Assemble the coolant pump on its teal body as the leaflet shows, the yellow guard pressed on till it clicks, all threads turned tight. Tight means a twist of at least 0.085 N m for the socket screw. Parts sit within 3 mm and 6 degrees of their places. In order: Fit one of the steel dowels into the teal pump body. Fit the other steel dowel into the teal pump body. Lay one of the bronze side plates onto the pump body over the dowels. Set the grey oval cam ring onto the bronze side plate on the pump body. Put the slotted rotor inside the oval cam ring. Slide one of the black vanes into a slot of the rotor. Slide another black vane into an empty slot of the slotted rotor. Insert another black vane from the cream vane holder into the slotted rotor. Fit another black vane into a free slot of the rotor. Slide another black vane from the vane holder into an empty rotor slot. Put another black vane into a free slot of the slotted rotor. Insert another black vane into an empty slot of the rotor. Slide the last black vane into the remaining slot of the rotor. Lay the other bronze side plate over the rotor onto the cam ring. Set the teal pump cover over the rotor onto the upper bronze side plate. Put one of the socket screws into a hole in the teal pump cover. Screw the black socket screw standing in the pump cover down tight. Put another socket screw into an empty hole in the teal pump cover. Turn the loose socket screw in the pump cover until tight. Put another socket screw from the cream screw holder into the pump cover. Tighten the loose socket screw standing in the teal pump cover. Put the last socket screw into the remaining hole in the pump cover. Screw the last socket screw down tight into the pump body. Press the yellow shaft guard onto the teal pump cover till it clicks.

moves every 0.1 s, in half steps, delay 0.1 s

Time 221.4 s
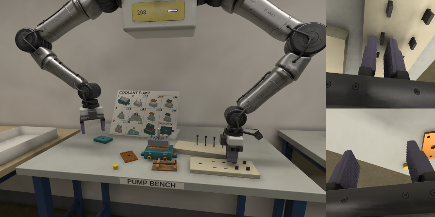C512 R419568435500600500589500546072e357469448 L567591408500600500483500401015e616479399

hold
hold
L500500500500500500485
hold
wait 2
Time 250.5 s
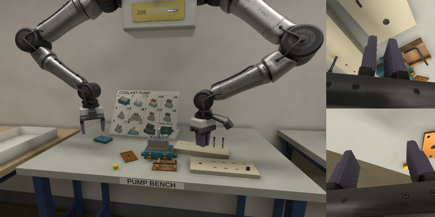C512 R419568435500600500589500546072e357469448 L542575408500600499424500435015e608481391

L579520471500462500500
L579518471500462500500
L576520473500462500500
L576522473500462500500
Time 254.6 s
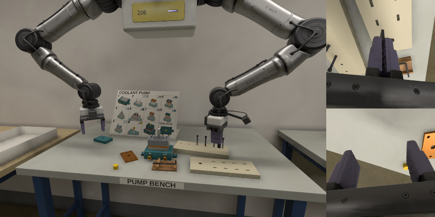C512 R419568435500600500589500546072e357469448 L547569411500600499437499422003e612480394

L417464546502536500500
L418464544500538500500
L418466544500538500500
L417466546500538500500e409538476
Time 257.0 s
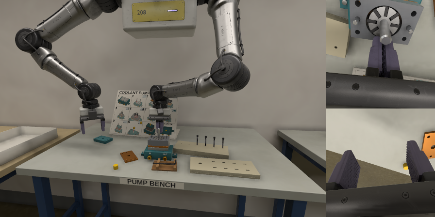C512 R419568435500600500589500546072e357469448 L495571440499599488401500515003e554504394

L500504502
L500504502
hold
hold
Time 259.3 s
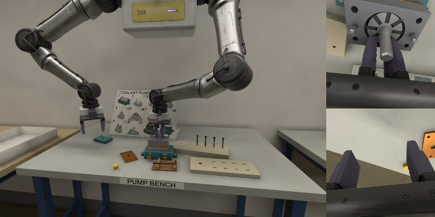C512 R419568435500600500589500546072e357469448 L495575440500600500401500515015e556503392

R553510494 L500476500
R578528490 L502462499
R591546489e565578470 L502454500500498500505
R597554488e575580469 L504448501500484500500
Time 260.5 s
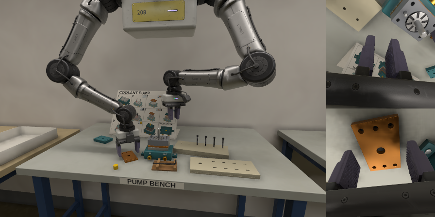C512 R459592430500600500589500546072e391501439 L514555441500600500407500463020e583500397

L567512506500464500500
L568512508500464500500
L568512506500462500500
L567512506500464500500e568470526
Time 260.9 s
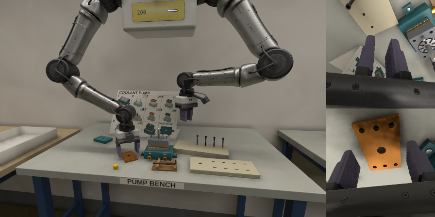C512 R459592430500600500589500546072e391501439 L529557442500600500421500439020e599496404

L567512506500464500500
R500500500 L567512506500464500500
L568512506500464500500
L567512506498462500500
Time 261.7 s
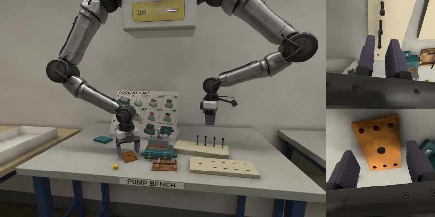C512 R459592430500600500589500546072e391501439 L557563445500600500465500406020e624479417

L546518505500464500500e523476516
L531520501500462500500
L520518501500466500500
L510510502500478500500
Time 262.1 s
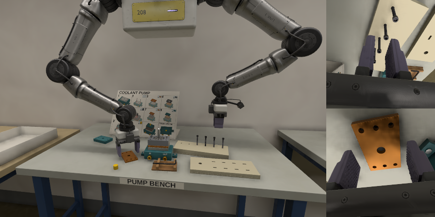C512 R459592430500600500589500546072e391501439 L565567445500600500491500400020e628475420

hold
hold
hold
R500512500
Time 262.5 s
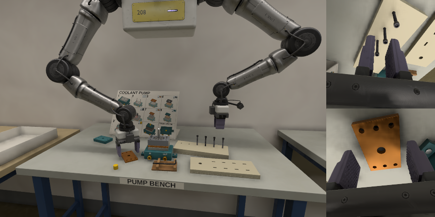C512 R459592430500600500589500546072e391501439 L565568445500600500495500400020e628475421

R501522502
R501522502
R502514500
R500508498
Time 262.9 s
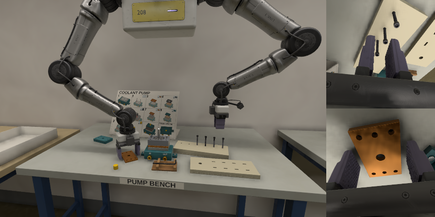C512 R459596430500600500589500546072e393502440 L565568445500600500495500400020e628475421

hold
hold
R500500502500500500460
R500500500500500500460
R500500500500500500460
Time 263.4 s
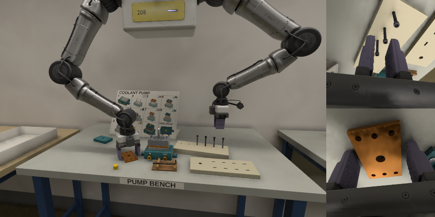C512 R459597430500600500589500546070e393503440 L565568445500600500495500400020e628475421

R500500500500500500460
R500500500500500500460
R500500500500500500490
R500500500500500500490
R500500500500500500490
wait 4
R500490500
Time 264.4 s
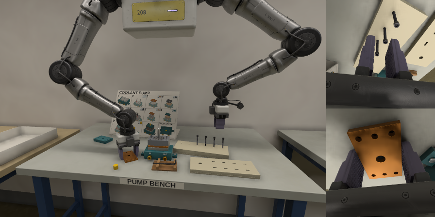C512 R459597430500600500589500546058e393503440 L565568445500600500495500400020e628475421

R500478500500498500500e488492491
R502458500500486500500
R504440499500472500500
R512424501500466500500
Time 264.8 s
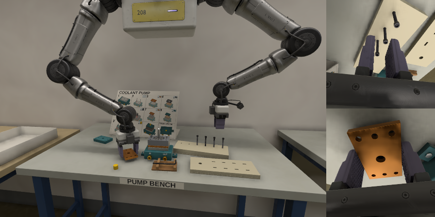C512 R459590430500600500585500553058e390500437 L565568445500600500495500400020e628475421

R520416501500464500500
R534418502500464500500e501490463
R545422502502464500500
R559430504502464500500
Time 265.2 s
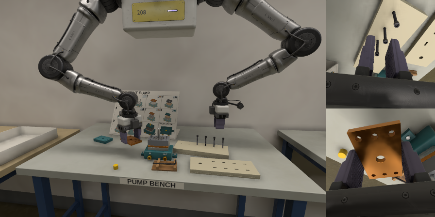C512 R464573431500600500568500573058e389498430 L565568445500600500495500400020e628475421

R568438506500464500500
R576450508500464500500
R581458505500464500500e574522458
R583472505500464500500e582520458
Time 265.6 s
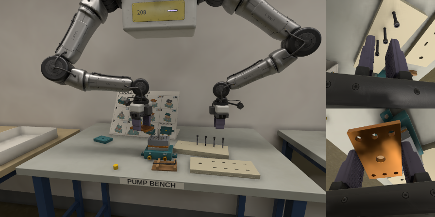C512 R479561432500600500545500589058e401502422 L565568445500600500495500400020e628475421

R577486506500466500500e578516465
R552508506500466500500e555508474
R526522502500468500500e532500479
R507518497500478500500
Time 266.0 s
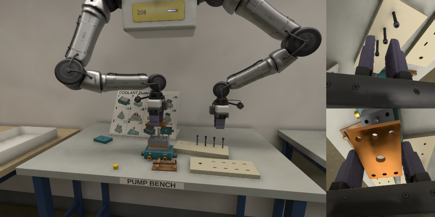C512 R493560433500600500521500598058e414504415 L566568445500600500495500400020e628475421

hold
hold
hold
R500502502
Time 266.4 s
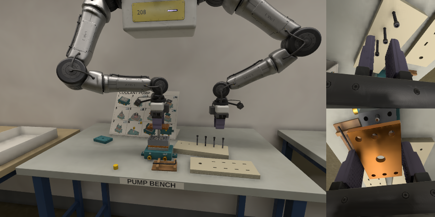C512 R493562433500600500514500599058e415503415 L565568445500600500495500400020e628475421

R501506502500500498500
R501508502
R500510500
R500518500
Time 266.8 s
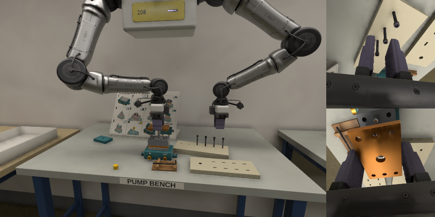C512 R494564433501600500514500599058e415504415 L565568445500600500495500400020e628475421

R500528500
R500530500
R500526500
R500518500
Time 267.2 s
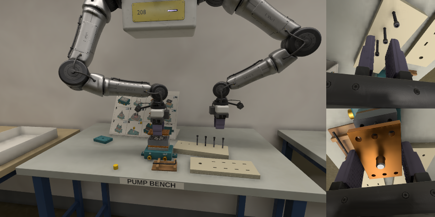C512 R494570433501600500514500599058e416505417 L565568445500600500495500400020e628475421

R500512500
R500512500
R500514500
R500512500
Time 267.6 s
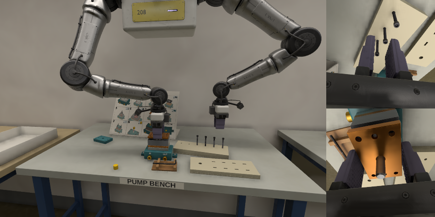C512 R494574433501600500514500599058e416505418 L565568445500600500495500400020e628475421

R500506500
hold
hold
R500500500500500500514
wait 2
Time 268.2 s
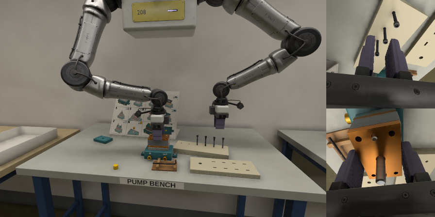C512 R494575433501600500514500599058e416505418 L565568445500600500495500400020e628475421

hold
hold
hold
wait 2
R500490500
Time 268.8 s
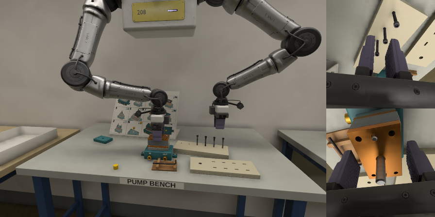C512 R494575433501600500514500599072e416505418 L565568445500600500495500400020e628475421

R500476500
R500466500
R495464503e491494487
R469472517500504500500e469492501
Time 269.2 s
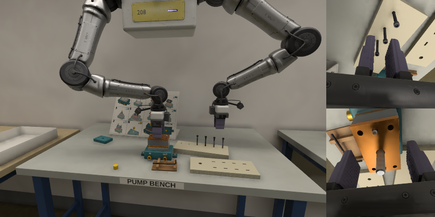C512 R494569433501600500514500599072e415505417 L565568445500600500495500400020e628475421

R437486532500508500500e442490521
R415504548500510500500e425488538
R409518552500510500500e422484543
R407524552500510500500e423480545
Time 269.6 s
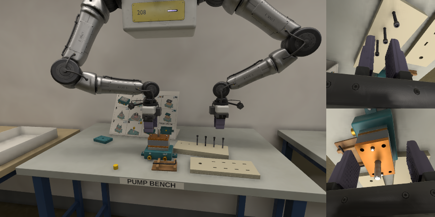C512 R480568441501600500520500598072e400502423 L565568445500600500495500400020e628475421

R407526552500510500500e425476546
R405526552500510500500e429472547
R407526554500510500500e433468548
R407526552500510500500e437466547
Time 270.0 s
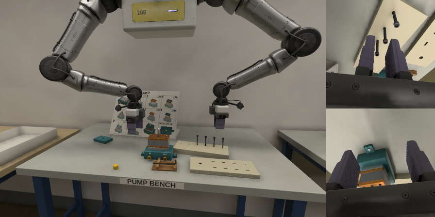C512 R460573452501600500527500596072e384496433 L565568445500600500495500400020e628475421

R407526552500510500500e442466546
R405526552500510500500e446464545
R407526552500510502500
R408526550500510500500
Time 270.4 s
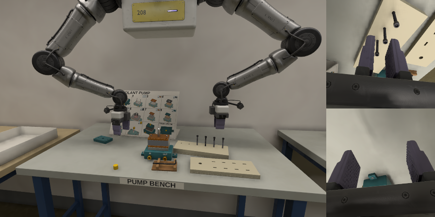C512 R440579464500600500535500594072e373488443 L565568445500600500495500400020e629475421

R407528552500510500500
R410530550500510500500
R419532547500510500500e481478528
R438532535502510500500
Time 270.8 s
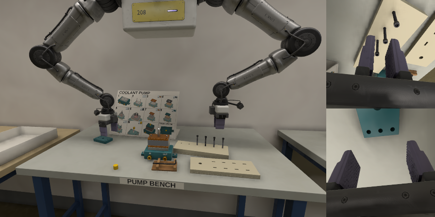C512 R420585475500600500542500591072e366482452 L565568445500600500495500400020e628475421

R458530521502508500500
R481518510500506500500
R495506503
hold
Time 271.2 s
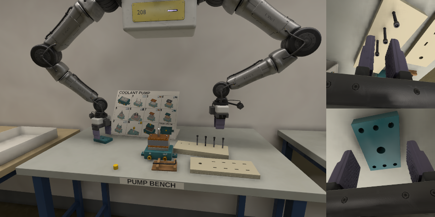C512 R413590479501600500546500589072e366481454 L565568445500600500495500400020e628475421

R500500500
R500502500
R500516500
R500530498
R502528499
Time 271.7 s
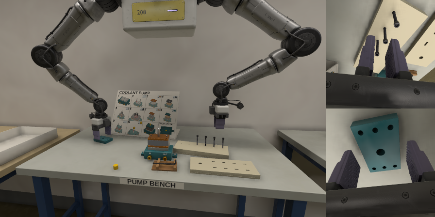C512 R413593479500600500546500589072e368483454 L565568445500600500495500400020e628475421

R502518500
R500508500
hold
R500500500
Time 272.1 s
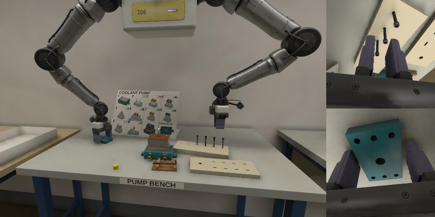C512 R413596479500600500547500589072e369485454 L565568445500600500495500400020e628475421

R500500502500500500460
R500500502500500500460
R500500500500500500460
hold
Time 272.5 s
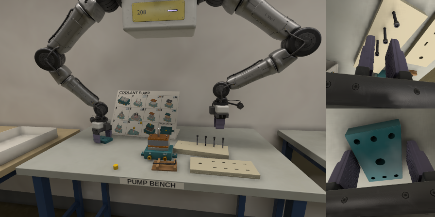C512 R413596479500600500547500589067e369485454 L565568445500600500495500400020e628475421

R500500500500500500460
R500500500500500500460
R500500500500500500490
R500500500500500500490
R500500500500500500490
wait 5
R500490500
R502478499
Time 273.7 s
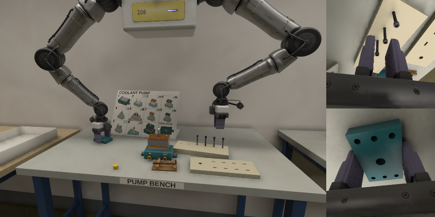C512 R413596479500600500546500589058e369485454 L565568445500600500495500400020e628475421

R512458495500496500500
R526440486500492500500e481480483
R550436471500490500500e490490473
R569444459500492500500e505504470
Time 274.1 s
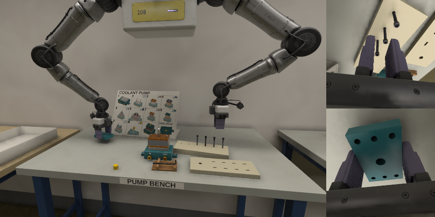C512 R417586477500600500543500590058e366481451 L565568445500600500495500400020e629475421

R582456456500492500500e520518468
R585462454500490500500e529528466
R588466451500490500500e535534463
R588468451500492500500e540536460
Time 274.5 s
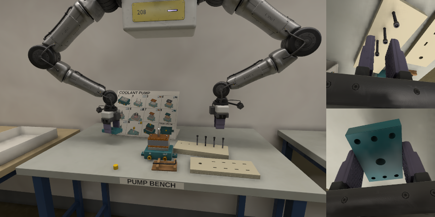C512 R434577467500600500537500593058e371486444 L565568445500600500495500400020e628475421

R588468451500492498500e547536460
R588468451500492498500e551534459
R588468449498492500500e557534458
R588468451498490500500e562534457
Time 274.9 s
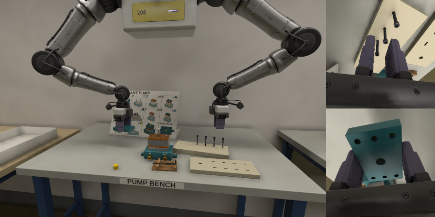C512 R453571456500600500531500595058e382494435 L565568445500600500495500400020e628475421

R588468451500490500500e564532456
R588468451500492500500e568530455
R588468451500492500500e570526455
R588470451500492498500e574522456
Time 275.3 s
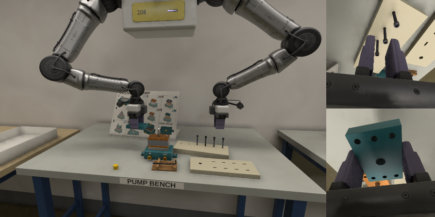C512 R472565445500600500524500597058e397501425 L565568445500600500495500400020e628475421

R586472451500492498500e574516456
R581478453500490500500e573512460
R564490466498490500500e560508471
R543502475498492500500e542504479
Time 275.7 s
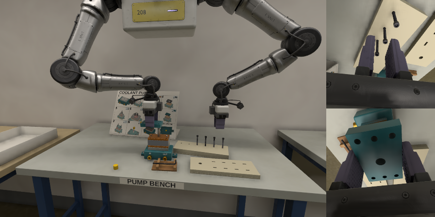C512 R490560435500600500517500599058e412503417 L565568445500600500495500400020e628475421

R519504488
hold
hold
hold
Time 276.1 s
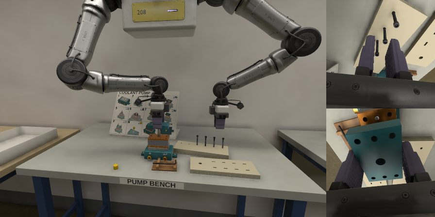C512 R494561433500600500515500599058e414504415 L565568445500600500495500400020e628475421

R500500500
R500504502
R500508502
R500510500
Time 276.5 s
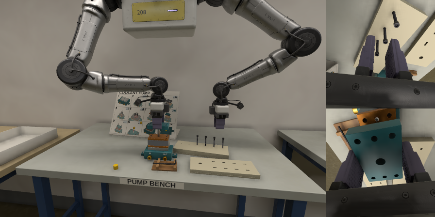C512 R494562433500600500515500599058e414504416 L565568445500600500495500400020e628475421

R500518500
R500526500
R500528500
R500524498500498500500
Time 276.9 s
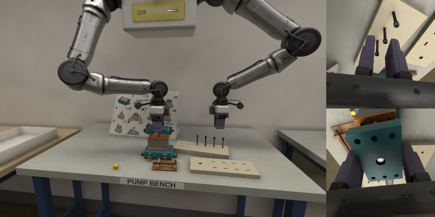C512 R494567433500600500515500599058e415505417 L565568445500600500495500400020e628475421

R500516500
R500510500
R500506500
R500504500
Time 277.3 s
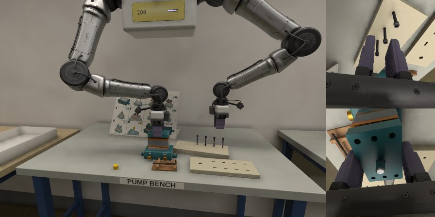C512 R494571433500600500514500599058e416505418 L565568445500600500495500400020e628475421

hold
hold
hold
R500500500500502500514
hold
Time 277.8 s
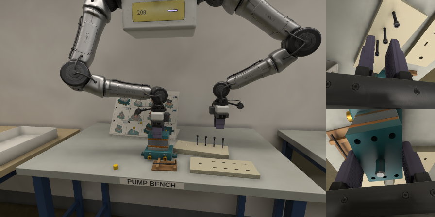C512 R494572433500600500514500599058e416505418 L565568445500600500495500400020e628475421

R500500500
hold
hold
hold
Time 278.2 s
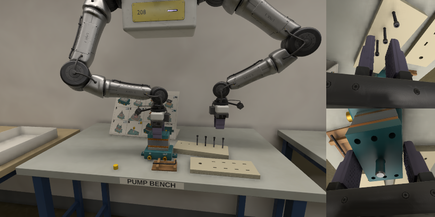C512 R494572433500600500515500599072e416505418 L565568445500600500495500400020e628475421

hold
hold
R500488500 L482496500
R500476500 L461494499
R498466500 L440512500
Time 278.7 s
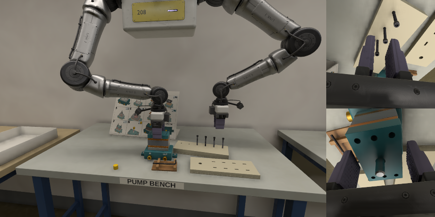C512 R494570433500600500515500599072e415505418 L563567445500600500495500400020e627478421

R492462498500498500462 L432532500
R464466487e463480481 L445540499
R432474476500498500500e434468476 L467536498
R409484466500496500500 L486522499
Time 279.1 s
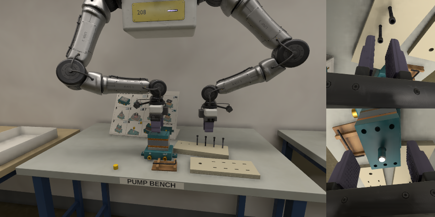C512 R489563432500600500514500599068e407501414 L551574445500600500495500400020e617488421

R397494465
R393502464500496500500
R393506464500496500500
R393506464502496500500
